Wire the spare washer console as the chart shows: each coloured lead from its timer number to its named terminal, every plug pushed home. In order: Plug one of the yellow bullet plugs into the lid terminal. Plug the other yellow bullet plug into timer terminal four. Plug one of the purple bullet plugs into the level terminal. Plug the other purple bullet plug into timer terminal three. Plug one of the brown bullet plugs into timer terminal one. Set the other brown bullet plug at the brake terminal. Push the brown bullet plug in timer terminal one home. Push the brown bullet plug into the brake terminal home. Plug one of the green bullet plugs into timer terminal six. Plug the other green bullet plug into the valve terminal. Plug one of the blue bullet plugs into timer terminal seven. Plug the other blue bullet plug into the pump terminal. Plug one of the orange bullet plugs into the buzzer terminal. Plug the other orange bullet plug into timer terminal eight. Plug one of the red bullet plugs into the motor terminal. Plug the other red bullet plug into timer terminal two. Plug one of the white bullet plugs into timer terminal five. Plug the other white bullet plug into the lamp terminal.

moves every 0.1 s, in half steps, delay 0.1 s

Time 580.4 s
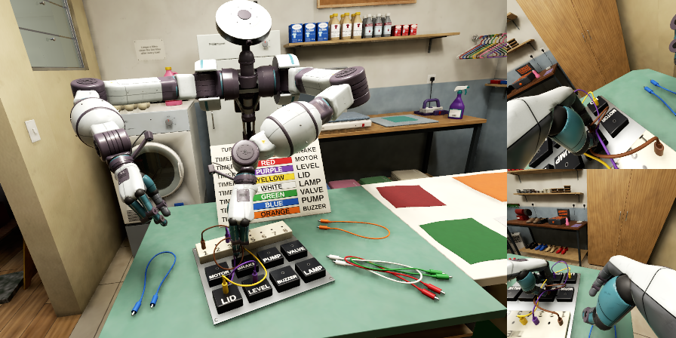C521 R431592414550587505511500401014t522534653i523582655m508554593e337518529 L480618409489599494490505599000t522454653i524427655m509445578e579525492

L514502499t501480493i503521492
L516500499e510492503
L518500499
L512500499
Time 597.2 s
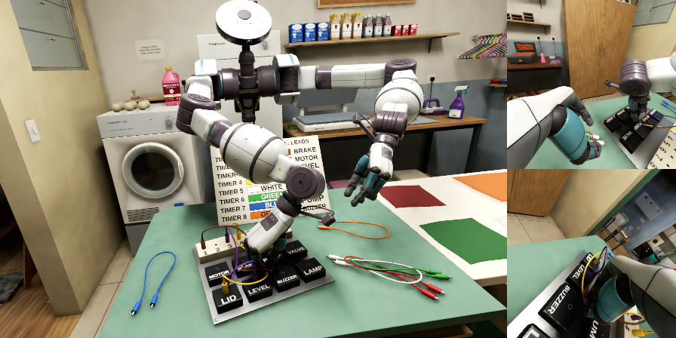C521 R498625398491598519410500456000t521542654i524569656m509555580e449535476 L562593426443582499498500600021t521471653i523413655m509445593e648521550

R500488500m500501499
R500486500
R500484500
R500480498e498482498
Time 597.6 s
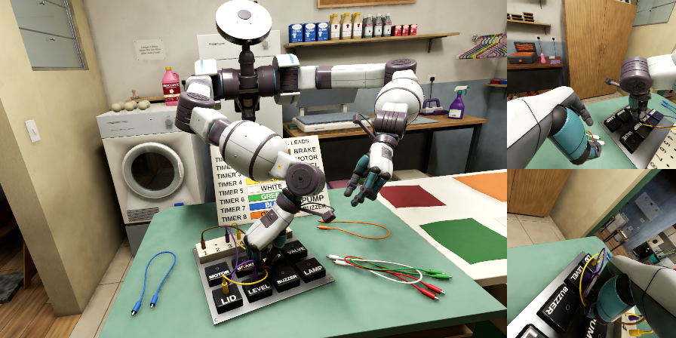C521 R498623398491598519410500456000t520543654i524569656m509556579e449534476 L562593426443582499498500600021t521471653i523413655m509445593e648521550

R500476498
R502476500
R500486502
hold
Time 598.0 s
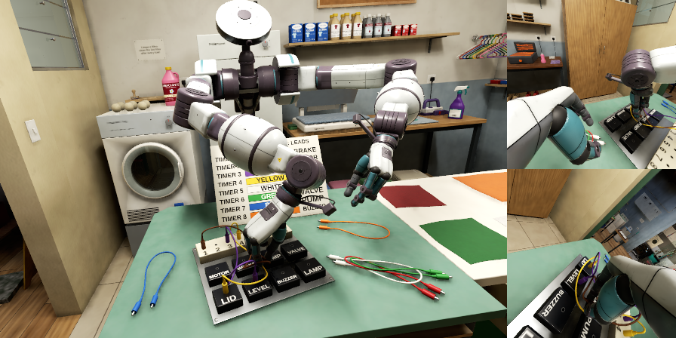C521 R498618398491598519410500456000t520543654i524569656m509556578e448531475 L562593426443582499498500600021t521471653i523413655m509445593e648521550

hold
hold
R498498500496498498500t503521493i504479492
R496496502494494496500
R490492505489490489500
